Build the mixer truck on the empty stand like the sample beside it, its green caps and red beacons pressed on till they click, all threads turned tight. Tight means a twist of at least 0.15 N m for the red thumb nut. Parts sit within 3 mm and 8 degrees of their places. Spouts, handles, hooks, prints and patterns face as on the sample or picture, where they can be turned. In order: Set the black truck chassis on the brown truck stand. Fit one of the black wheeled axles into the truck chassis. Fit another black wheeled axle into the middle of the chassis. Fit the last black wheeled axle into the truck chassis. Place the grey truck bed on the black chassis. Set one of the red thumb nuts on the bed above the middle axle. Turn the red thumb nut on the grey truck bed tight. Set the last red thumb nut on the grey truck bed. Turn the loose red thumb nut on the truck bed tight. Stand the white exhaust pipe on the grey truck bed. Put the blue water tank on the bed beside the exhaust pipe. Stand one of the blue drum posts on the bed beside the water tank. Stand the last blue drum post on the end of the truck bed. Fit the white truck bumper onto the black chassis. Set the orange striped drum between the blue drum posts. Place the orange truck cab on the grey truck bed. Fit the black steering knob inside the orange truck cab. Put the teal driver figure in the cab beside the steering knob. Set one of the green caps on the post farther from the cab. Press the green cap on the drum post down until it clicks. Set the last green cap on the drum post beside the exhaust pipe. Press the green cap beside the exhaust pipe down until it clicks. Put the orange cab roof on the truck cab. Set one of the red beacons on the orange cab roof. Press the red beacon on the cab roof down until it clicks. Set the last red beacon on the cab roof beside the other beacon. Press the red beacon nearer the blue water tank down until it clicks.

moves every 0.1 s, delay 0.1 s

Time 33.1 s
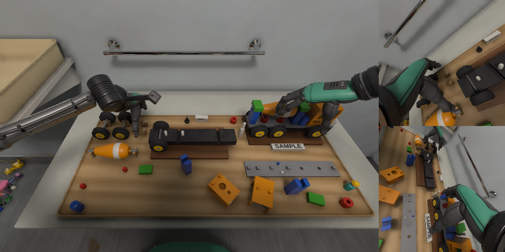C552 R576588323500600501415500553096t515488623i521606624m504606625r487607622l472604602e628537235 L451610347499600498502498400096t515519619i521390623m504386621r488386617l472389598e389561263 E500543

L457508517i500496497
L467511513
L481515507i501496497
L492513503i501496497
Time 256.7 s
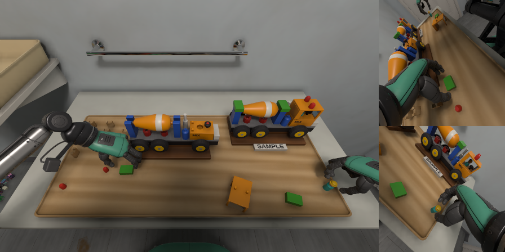C552 R608625295499600499471501596032t515523624i523570625m506571625r490540566l478539560e626515218 L446626311499600500400499494061t515492624i524415626m506415625r490460566l479461559e389579237 E500543

R500509500i500495500m500496500
R500504500t500504500i500495500m500496500
Rt500504500i500495500m500496500
Rt500504500i500495500m500496500
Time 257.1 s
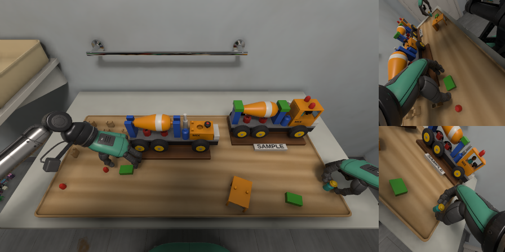C552 R608628295499600499471501596023t515528624i523565625m506567625r490540566l478539560e627516220 L446626311499600500400499494061t515492624i524415626m506415625r490460566l479461559e389579237 E500543

Rt500504500i500495500m500495500
Rt500504500i500495500m500495500
Rt500504500i500494500m500495500
Rt500504500i500499500m500495500
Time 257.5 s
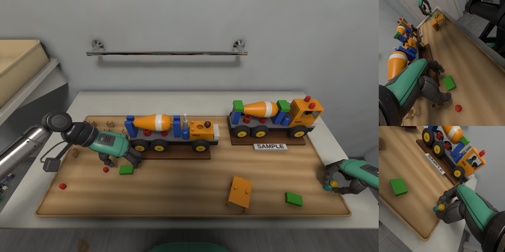C552 R608628295499600499471501596012t515533624i524558626m506560625r490540566l478539560e627516220 L446626311499600500400499494061t515492624i524415626m506415625r490460566l479461559e389579237 E500543

Rt500499500m500495500
Rt500504499i500496499m500499499
Rt501512496i499492497m500496497r500500498l501500498
Rt501514496i499492498m500496497r500500497l501500497
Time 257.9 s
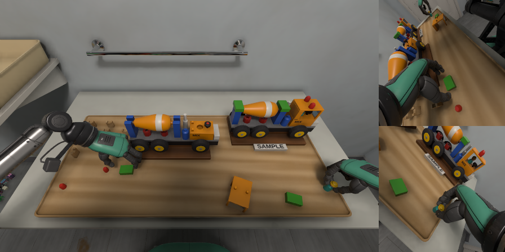C552 R608628295499600499471501596010t515533625i524557626m506558625r490540566l478539560e627516220 L446626311499600500400499494061t515492624i524415626m506415625r490460566l479461559e389579237 E500543

Rt502515495i498493497m499494497r500500497
Rt502515495i498493497m499492496r500500497l501500497
Ri498492497r500500497
Rt502515495r500500497l501500498
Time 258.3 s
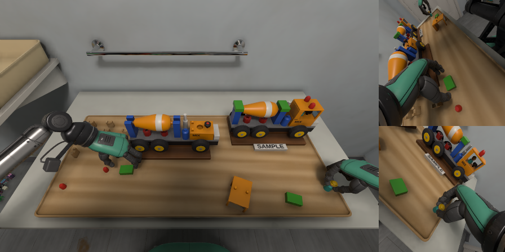C552 R608628295499600499471501596007t515535624i524556625m506559625r490540562l479539556e627516220 L446626311499600500400499494061t515492624i524415626m506415625r490460566l479461559e389579237 E500543

Rm500491496r500500497l500500498e500500499
Rl500500498e501504495
Rt503515495r500501497l500500498e501507492
Ri498492497l500501498e501509490
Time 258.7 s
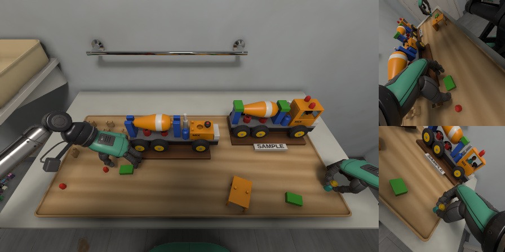C552 R608628295499600499471501596007t514535624i524555625m506559625r490540560l479539554e627517219 L446626311499600500400499494061t515492624i524415626m506415625r490460566l479461559e389579237 E500543

R499498500e500507491
R499489500t503516495i498491497r499501498l500501499e499499489
R494480503500501500500e497491491
R482474508t503517494m499490495r500501499l500501499
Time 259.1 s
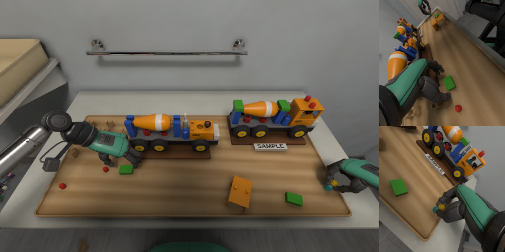C552 R608626295499600499471501596007t515535624i524555625m506559625r490541557l479540552e627519215 L446626311499600500400499494061t515492624i524415626m506415625r490460566l479461559e389579237 E500543

R469476512499502500500r500502499
R458477518499503500500t503518494i498490496l500501499
R452480521500504501500t503518493
R450482523501504501500t503519493i497489496m500490495
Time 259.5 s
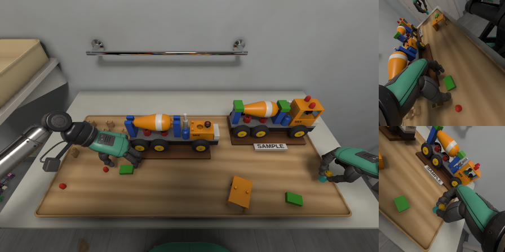C552 R597617299500600498474502596006t515536624i524555626m505558625r490543556l478541551e627518214 L446626311499600500400499494061t515492624i524415626m506415625r490460566l479461559e389579237 E500543

R449483523500504500500
R448484523500505500500
R448484523500505500500i497489495
R448484523501505500500t503516494m500491496
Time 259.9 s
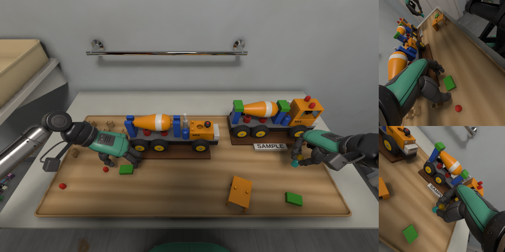C552 R577610308500600499479501598006t515536624i524556626m505558625r490543556l478542551e629529222 L446626311499600500400499494061t515492624i524415626m506415625r490460566l479461559e389579237 E500543

R448484522500505500500t503517494
R448484522500505500500i498489496
R449484522500505500500e482533555
R449485522500504500500e475529556
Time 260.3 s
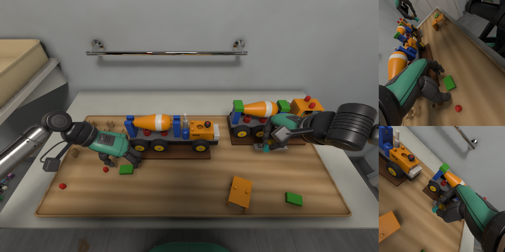C552 R554603318500600499487501599006t515536624i524556626m505558625r490543556l478542551e625546246 L446626311499600500400499494061t515492624i524415626m506415625r490460566l479461559e389579237 E500543

R448485521500504500500e469525556
R448484521500504500500
R449484521501505500500
R449485522501504500500
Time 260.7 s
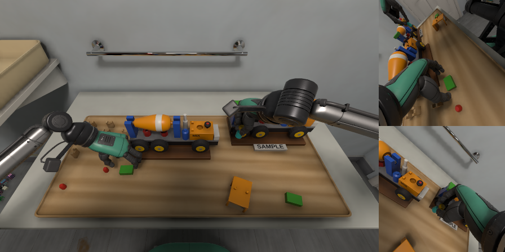C552 R534597327500600499493501600006t515536624i524555626m505558625r490543556l478542551e611556268 L446627311499600500400499494061t515492624i524415626m506415625r490460566l479461559e389579237 E500543

R449487521500503499500
R452493519500503499500e454504537
R459500516t502518493i497489495m500490495
R474509511501502500500t502519493i497488495
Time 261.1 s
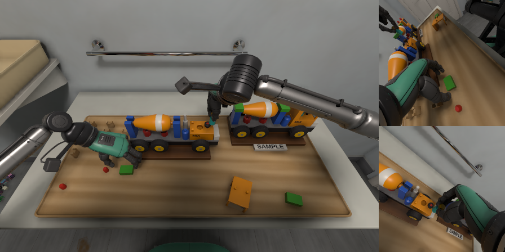C552 R514593335501600499499501600006t515536624i524555626m505558625r490543556l478542551e592558283 L446627311499600500400499494061t515492624i524415626m506415625r490460566l479461559e389579237 E500543

R489514505
R498512500t502516494i497490496m500491495
R501505499t502512496i498492497m500493496
hold
